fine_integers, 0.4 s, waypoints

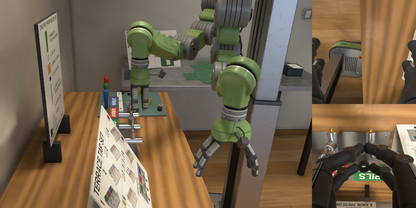R 379 284 211, 0 -1 -100, -21 98 -1, 0, tips 18 -6 146, 18 7 146, -18 16 146, -18 -16 146. L 115 597 188, 0 0 -100, 99 13 0, 126, tips 18 74 147, 18 -74 147, -18 -74 147, -18 74 147. Base. Camera 278 1280 648, 4 -92 -39, -100 -6 4
37934,28371,21055,3282,-31207,182,0,1840,-571,14587,1842,735,14563,-1842,1561,14635,-1842,-1634,14618,11512,59701,18795,-20688,-23618,-15,12610,1843,7399,14658,1842,-7407,14654,-1842,-7407,14654,-1842,7407,14654,0,0,0

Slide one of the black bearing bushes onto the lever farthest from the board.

37964,30039,20741,3286,-31258,-36,38,1840,-360,14459,1842,397,14439,-1842,1155,14502,-1842,-1229,14473,11497,59616,18838,-20694,-23628,-11,12610,1842,7401,14657,1842,-7407,14654,-1842,-7407,14654,-1842,7408,14653,6,9,1
